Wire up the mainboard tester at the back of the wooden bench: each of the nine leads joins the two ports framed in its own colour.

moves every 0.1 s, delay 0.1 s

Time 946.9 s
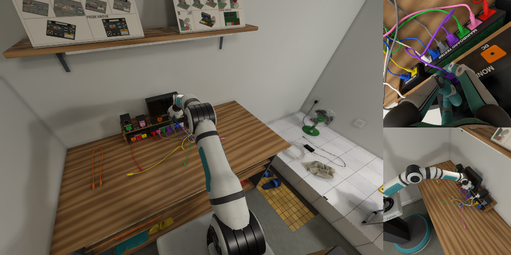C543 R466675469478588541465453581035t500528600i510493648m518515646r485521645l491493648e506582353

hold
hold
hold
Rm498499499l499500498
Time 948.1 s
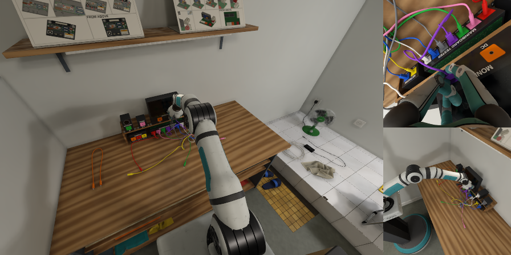C543 R466675469477588541466453581034t500528600i509495648m517515646r485519645l488496647e506581353

R498495505l506503499
Rl507505498
Ri497508497m499500500r501508501l507507497
Ri496508497l507510496
Rl506511494
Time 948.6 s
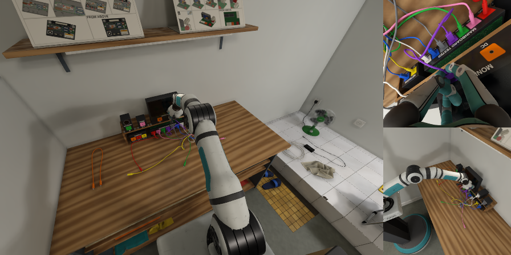C543 R466675470478588541465453581033t500528600i510494648m517515646r486518644l491495648e506582353

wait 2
R497495506
hold
R496495507
R496495508l500503499
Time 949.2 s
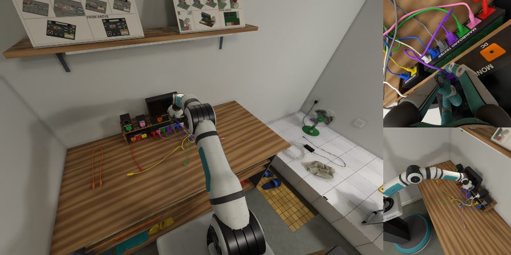C543 R465675470478588541466453582033t500528600i510494648m517515646r486518644l491495647e506582353

Rl499505498
Rl499508497
Rl500512496
Rl502515496
Rl503518496
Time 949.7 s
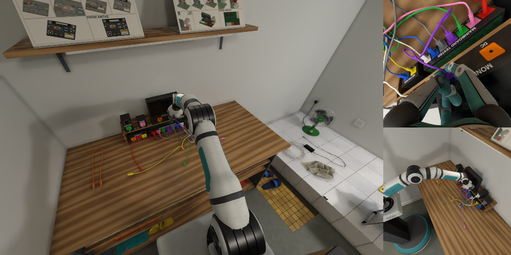C543 R465675471478588541466453582032t500528600i509492648m516514646r485516644l489493647e506583354

hold
Rl502504500
R496495508l503505500
R496495509l503508499
R496495509l504512498
R495495509l504516496
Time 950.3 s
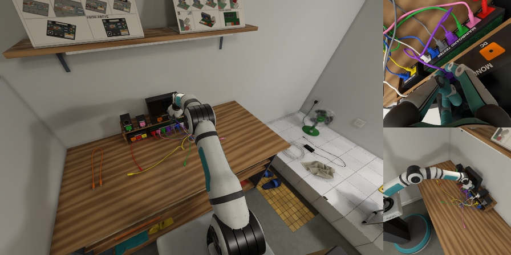C543 R465674471478589541466454582031t500528600i510492648m517514646r486515643l490493648e506583354

Rl503519494
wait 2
R495495510
R495495511
R495495512
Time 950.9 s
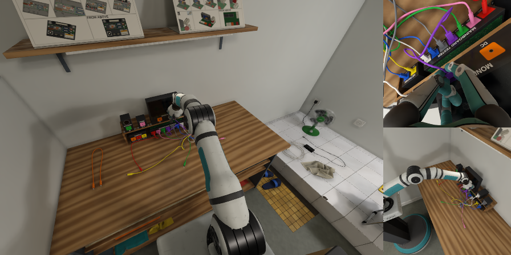C543 R465674471478589541466454582031t500528600i510491648m516514646r486515643l490493647e505584354

hold
R495495512
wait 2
R496495509
R497496507
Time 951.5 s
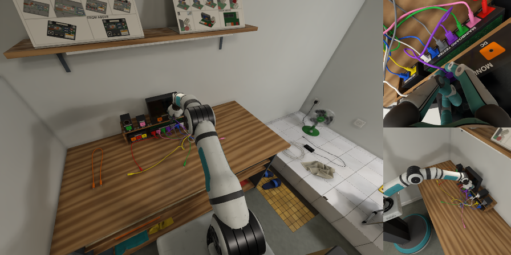C542 R465674471478589541466454582030t500528600i510491649m517513646r486515643l490493647e505584355

R498497504
R498498502
R499499501
R499499500
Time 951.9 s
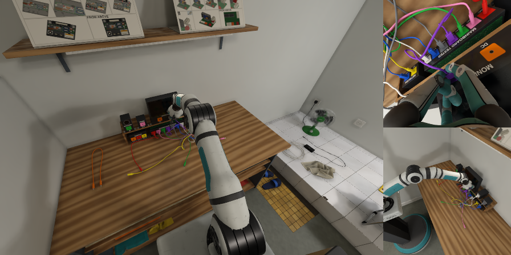C543 R466675470478588541466453582033t500528600i510494648m516516647r486519644l490496647e506582353

R500499499l501500499
R500499499i496505497m498499499r501504501
Ri497503498m497499499r501502501l503497499
Ri496504498m496499499r501503501l503497498
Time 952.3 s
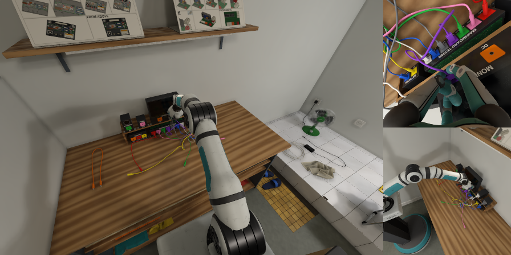C543 R467677473477588542465452581035t500528600i510497648m517516647r486522645l489497647e509582357

Rr502503501l504498498
Rr502504501l505500498
hold
R501500499499499500500
R501501498
R501501497
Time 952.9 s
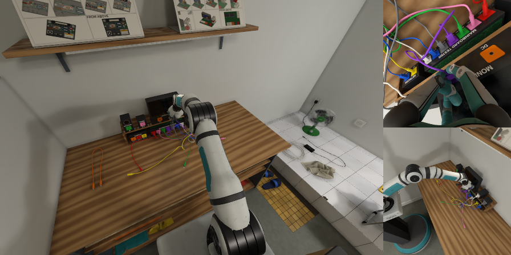C543 R467677473477588541464453581035t500528600i510497648m516516647r486522645l490496647e509582357

R501501497
hold
Rl500501500
Ri496503498r502501500l500501499
Rm497498499l501502499
Rr503501499l502501498
Rl503501498
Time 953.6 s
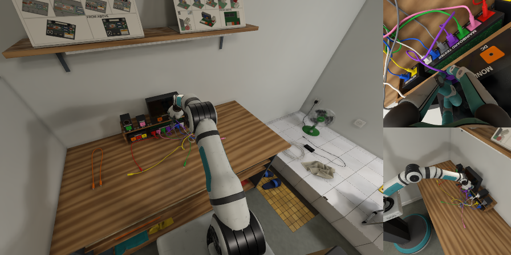C543 R468677473476588541464453580037t500528600i509499648m516517647r486525646l489498647e509582357

R502501498m497498499l505500498
R502501497500499499500
R503502496
R503502496499500499500
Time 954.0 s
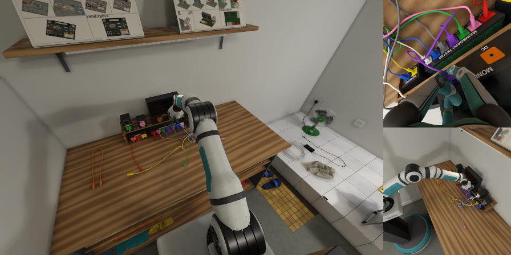C543 R468677472477588542463453580038t500528600i509501648m516518647r487526645l490498647e509581356

R503502496
R503502496
R503502496i496501498r502498499l500498500
Ri496502498m497498499r502499499l500496500
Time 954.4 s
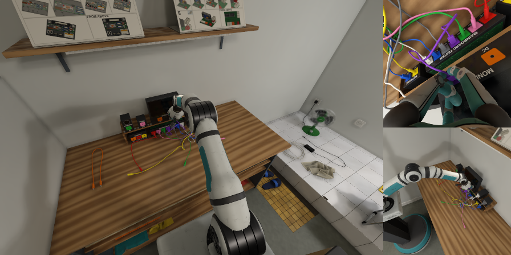C543 R468678471477588541463453580040t500528600i509502648m516518648r487529645l490498647e510581356

Rl501495500
R502502498i497502498l501498500
Rm496499499r502499499l501501500
hold
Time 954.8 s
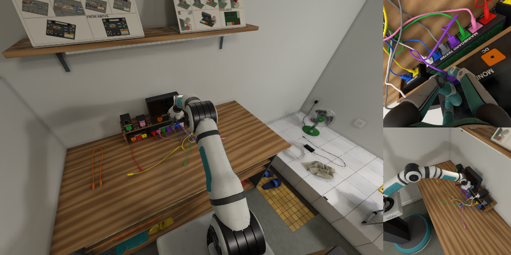C543 R468678471477588541463453580040t500528600i509503647m516518648r487529645l490495647e510580356

hold
R501501500
R501500501
R500499503
R500499504
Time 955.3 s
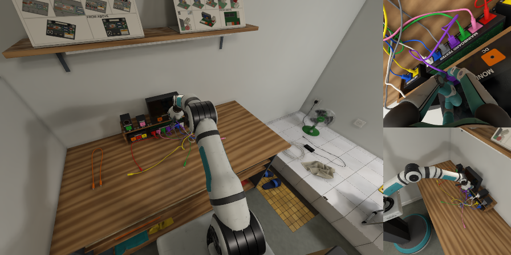C543 R468678471477588541463453580040t500528600i509503647m516518648r487529645l490496647e509581356

R500499504
R500499504i497503498m497501500r502501500
Ri497504498l501503498
Rm498501500l502505497
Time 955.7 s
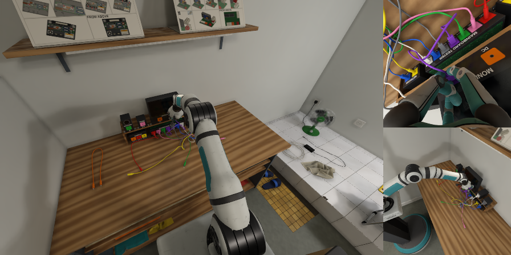C543 R466675468478589541464454581038t500528600i508501647m515517647r488527645l490495648e506580352

Rr501503500l503506497
Rl504506497
hold
R500500503503500502500
R500500502506500503500
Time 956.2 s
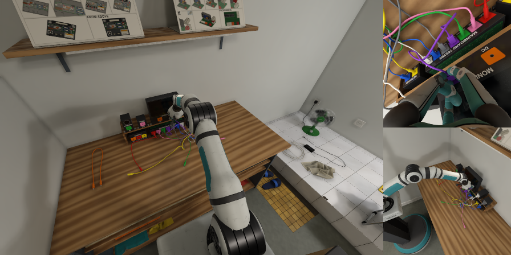C543 R466675468478589541464454581037t500528600i509502648m516516647r488527644l490500646e506580352

R500500502507500503500l501496501
R501500502507500503500m497500500r501502500l501493502
R500500502508500504500r501501499l501491502
R501500502508500504500r501502500l503492501
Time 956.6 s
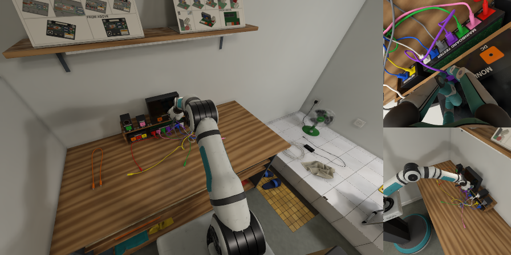C543 R466676468474584548466445577038t500528600i509500648m515517647r489529644l489497647e507577351

R501499501507500504500i498507498m499500500r501501500l504496499
R502499501507500503500i499507498l505503497
hold
hold
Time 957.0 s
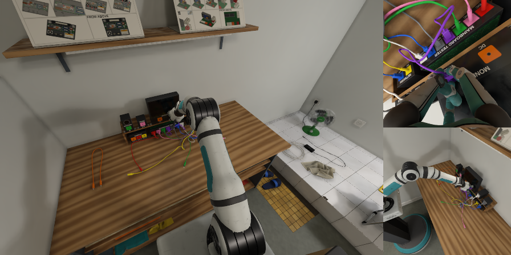C543 R467678473469577556468436570038t500528600i508500647m514516647r490530644l491490648e511576354

R502498503501501500500
Rm499499499l498509498
Rm498499499l497514497
Rl496517496
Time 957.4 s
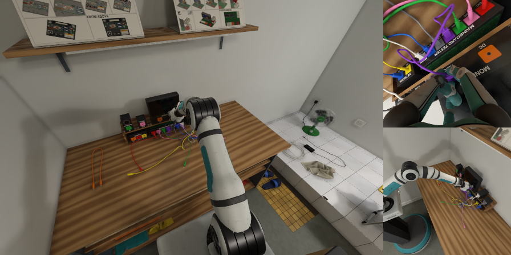C543 R466676468469576557469435570038t500528600i508501647m514517648r490530644l491493647e508574349

Rm497499499l500514495
Rl503510496
R502497503i500504499m497498499l506507497
hold
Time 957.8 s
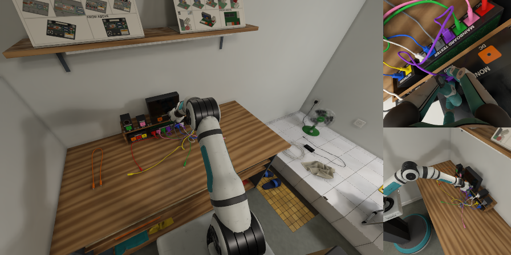C543 R466676468469576557469436570039t500528600i507502646m514518647r490530644l487500646e508574349

hold
R502497502
R503497501
R504497501
R505496501
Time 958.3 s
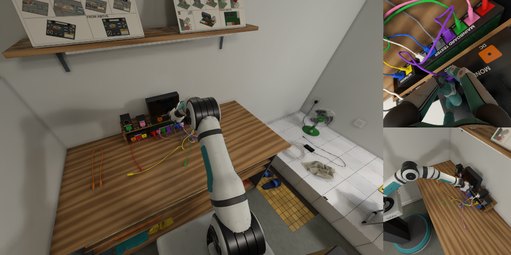C543 R468678472469576557468436570039t500528600i508502647m514518648r490530644l488501647e511575354

R505495502
Rl504493500
R504495504l505489499
R503496505i497504498m496498499l506487498
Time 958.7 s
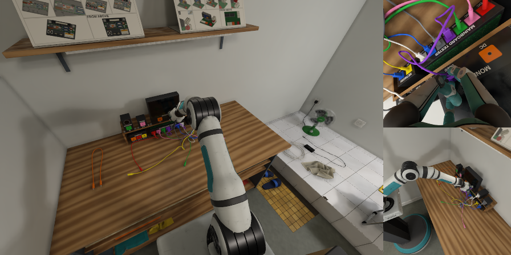C543 R468678472469576557468435569039t500528600i510502648m515518648r490530644l490498647e512575354

R502497505m497499499l505490498
R501498505i495507496m497501500l502499499
Rl499506500
Rl497509501
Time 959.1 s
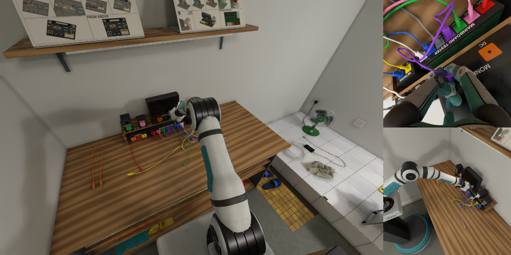C543 R466675469469576557469435570038t500528600i510498648m514517648r490530644l493488646e509574349

Rm499499500l497509501
Rm499498499l497512499
Rl499512498
Rm498498499l500510497
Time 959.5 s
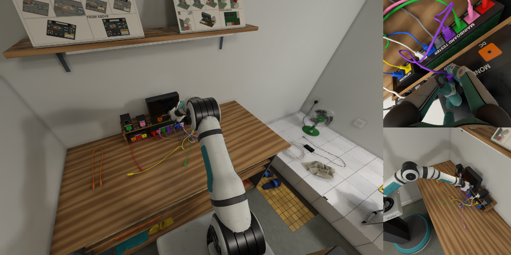C543 R466675469469576557469435570039t500528600i510498648m514518648r490530644l489498647e509574350

Rm498497499l502508497
hold
R502498505
R501498506
R501498508
R500498509
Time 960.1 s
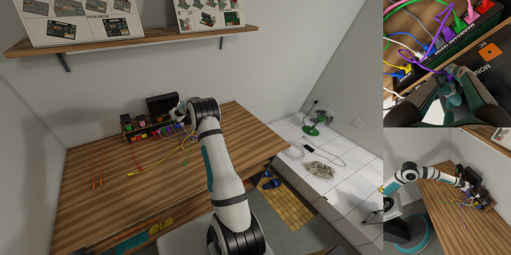C543 R466675469469576557469436570039t500528600i510499648m514518648r490530644l488499647e509574350

R500498510
R499498510l503498500
R499498511l504498499
Rr501501500l506498499
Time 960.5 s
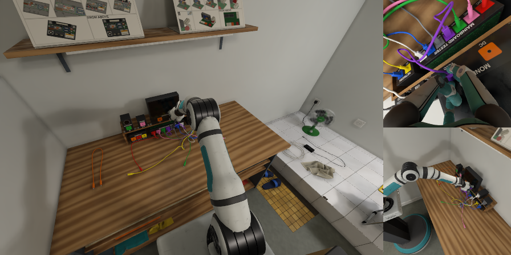C543 R466675470469577556469436570037t500528600i510496648m514516648r490530644l489497647e508575351

Rl506502498
Rr501503500l507505498
Rl506509496
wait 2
Rr501503500l498506498
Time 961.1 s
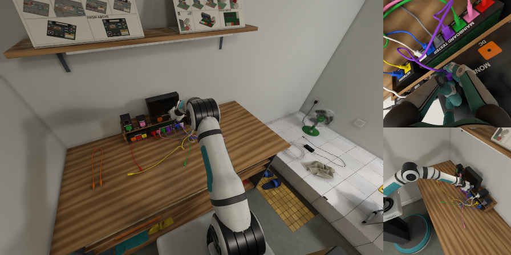C543 R466675470469577556469436570035t500528600i511495648m512515647r491528643l491494648e508575351

R499499511l497508497
Rl495511497
R499498512r502503500l497514496
R499498512l500517496
Rl504517497
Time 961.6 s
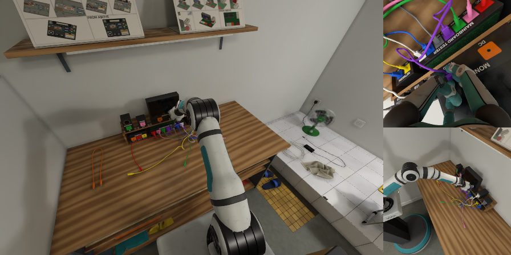C542 R466675471469577556469436570034t500528600i510494648m512515647r492527642l487496646e508575351

hold
Rl508487502
Rl505482503
Rl504482503
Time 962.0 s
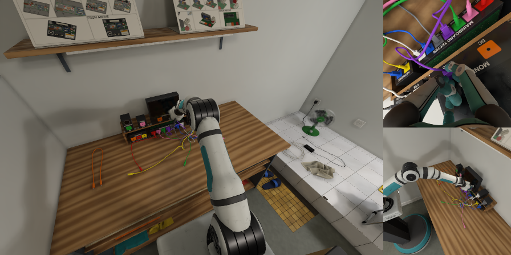C542 R465674471469577556469436570032t500528600i510491648m512515647r493524642l488510645e508575351

Rl503481502
Rl502481501
Rl500480501
hold
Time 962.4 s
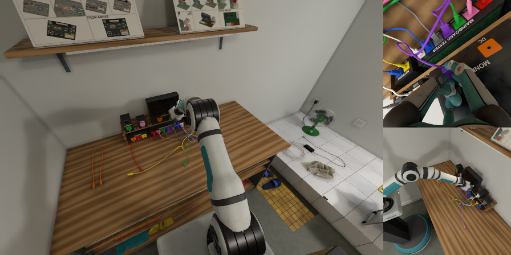C543 R466674471469576557469435570030t500528600i512488650m512515647r495522640l489505647e508576351

hold
R500503505
R501503502
R501501501l506510497
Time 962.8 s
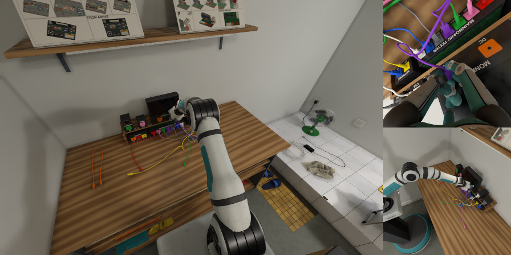C543 R466674471469576557469436570032t500528600i512490649m512515647r495524641l487489648e508575351

R503499500l503512498
R503498500i496513496l501509499
R504498499m499497499r501501500l501508499
Ri496509497m498496498l502509498
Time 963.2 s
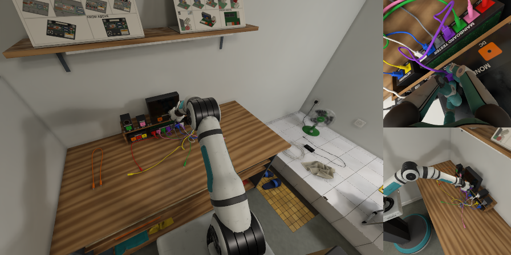C543 R466675469470576557469435570037t500528600i510496648m512517648r494530642l490494647e509574349

Rm498495498l503509497
Ri496507497m497495498l504507497
Rm496495497l505506496
Ri505498500m500499500l496503498
Ri508497500m500499500l488500500
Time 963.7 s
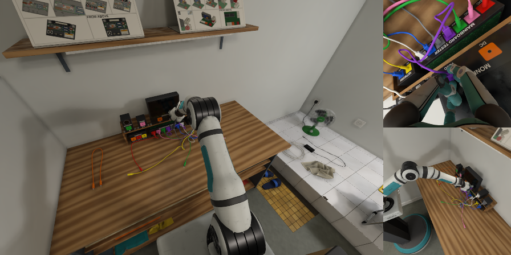C543 R468677473469576557468435569037t500528600i511498648m513518648r495530642l489499647e511575354

Ri511496501
Ri512498501l487496501
Ri508500502l498497501
Ri498502501m500501500l504498501
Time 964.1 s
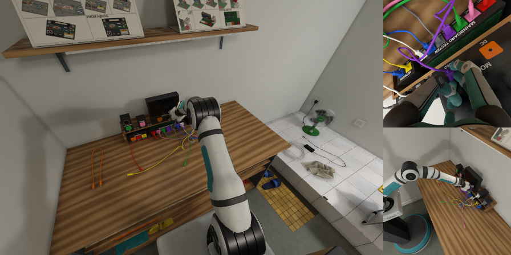C543 R468677473469576557468435569037t500528600i522495649m513517648r495530642l477498647e511575354

Ri493502500
Ri492502499l505500500
Ri495501499
Ri495500498
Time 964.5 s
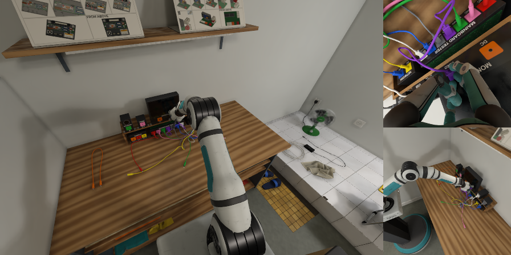C543 R468677473469576557468435569038t500528600i518497650m513518648r495530642l482497648e511575354

Ri493500497
Ri491500496
Ri492501496
Ri495503497
Ri497504498
Ri500505499
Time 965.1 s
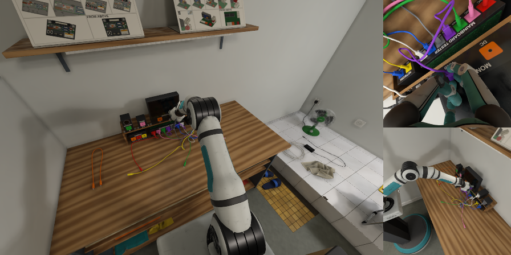C543 R468677473469576557468435569038t500528600i512496647m513518648r495530642l483497648e512575354

Ri502506500
Ri505506501
Ri506505502
Ri506504502
Ri506503502
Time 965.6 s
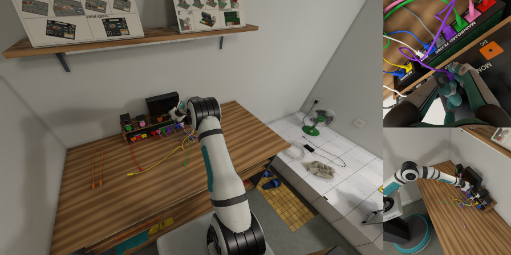C543 R469677473469576557468435569038t500528600i515498649m514518648r495530642l483497648e511575354

Ri504502502
Ri503501501
R499499499501500501500i501500501m499499500
R498499499i500500499
R498499499501501501500i499500499
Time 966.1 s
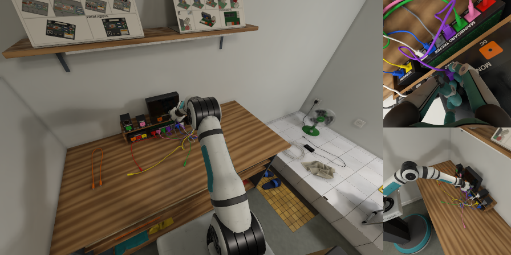C543 R468677473469575558469434569038t500528600i517497650m513518648r495530642l483497648e512575354

Ri497500498
Ri496501497
Ri496501498
Ri494501498l513502497
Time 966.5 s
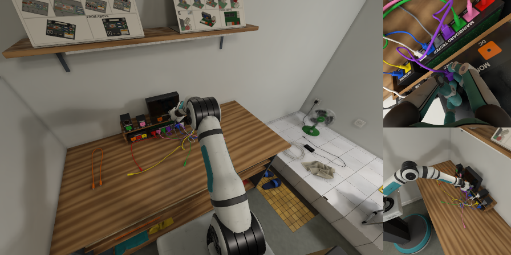C543 R468677473469575558470434569037t500528600i514496647m513518648r495530642l483497648e511575353

Ri484504494
Rl511502497
Rl514504493
Rl518504490
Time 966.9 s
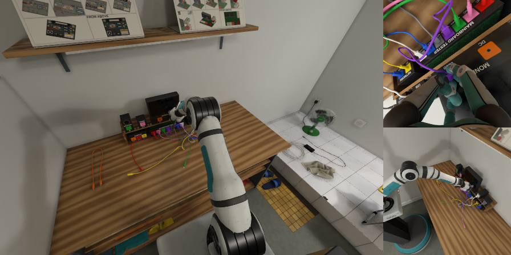C543 R468677473469575558470434569037t500528600i510497648m513518648r495530642l489497648e511575353

hold
Ri487503492l517504491
Rl516504491
hold
hold
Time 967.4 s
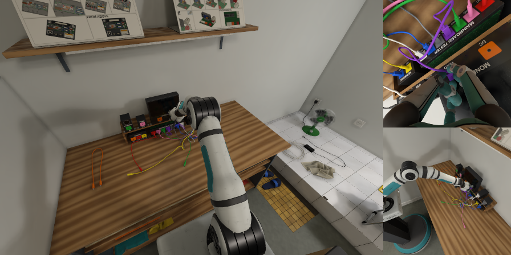C543 R468677473469575558470434569037t500528600i511497649m513518648r495530642l491497648e511575354

hold
R500499500
R499499499
hold
R500499498
R501499497
hold
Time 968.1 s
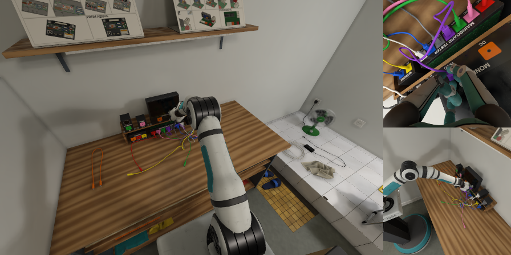C543 R468677472469575558470434569037t500528600i510497648m513518648r495530642l491498648e511574353

hold
R500499498
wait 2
R501499497499499500500
R502498496
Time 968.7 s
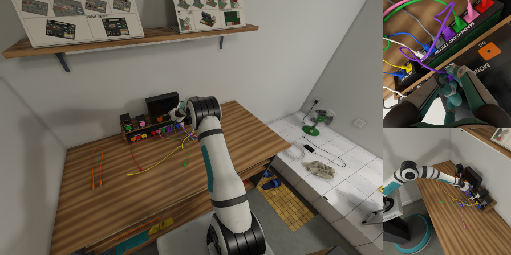C543 R468677472469575559470434569037t500528600i509498647m513518648r495530642l491499648e511574353

R502498495i489500494l514501492
R503499495
R503500495
hold
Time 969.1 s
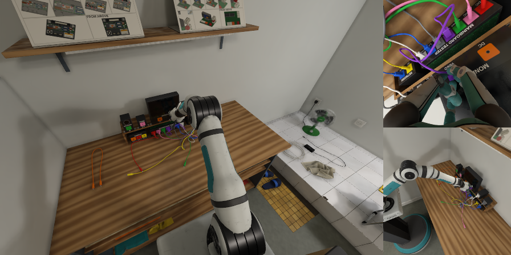C543 R468677471469575558469434569038t500528600i509500647m513518648r495530642l492500647e512573352

hold
hold
R502500496
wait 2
Rl513501492
Rl514502492
Ri506497500m502503497r491490504l498499499
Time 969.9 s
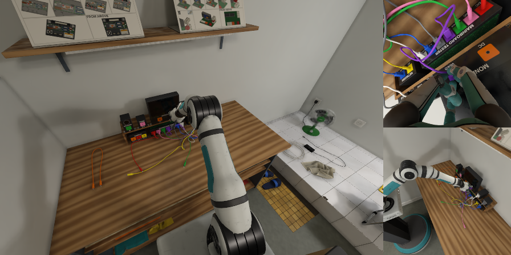C543 R469677470469575558469434569038t500528600i509500647m513518649r495530642l493501646e512573352

Ri511496501m507508498l489496501
Ri511496501m506507498
Ri511496500m501501500l489495501
Ri506496500l490495501
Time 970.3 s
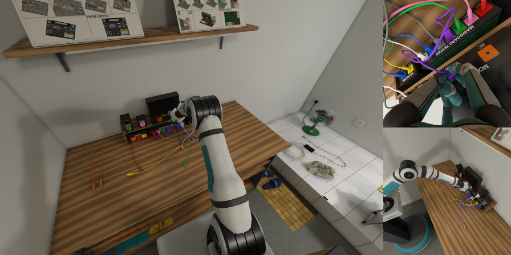C543 R469677470469575558469434569038t500528600i515498647m516522646r486522646l489499646e512573352

Ri502497500m497496501l494496500
Ri500498500l497497500
hold
hold
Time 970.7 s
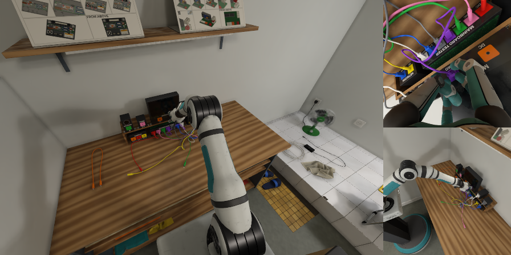C543 R469677470469576558469435569036t500528600i522494647m515520647r486520646l479493647e512573352

hold
R502494497
R503488495
R504481492498499499500
R506477489495499498500
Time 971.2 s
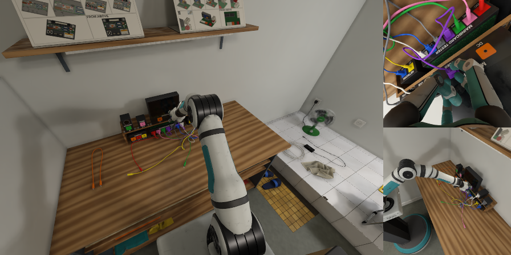C543 R469674469469576557469435569036t500528600i522494647m515520647r486520646l479493647e512571351

R508473486492500496500
R508473484490500495500
R506479482493495494500
R504489479497489494500
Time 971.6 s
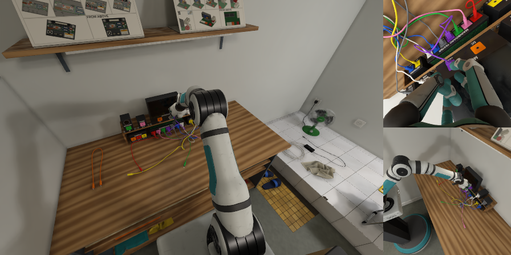C543 R472663463473583548464445576036t500528600i522494647m515520647r486520646l479493647e514564346

R501499472499483493500
R499505464498478491500
R496510459497476491500
R495513457497475492500
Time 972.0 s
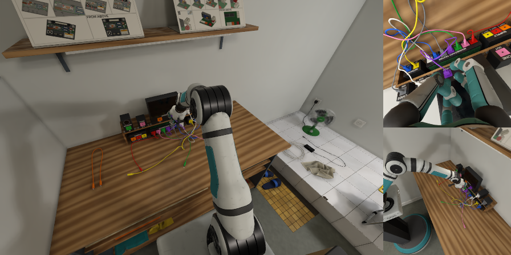C543 R472664449471588538439453564036t500528600i522494647m515520647r486520646l479493647e515558341

R494517456496475493500
R493518456496475494500
R493521457496474495500
R494522459496474496500
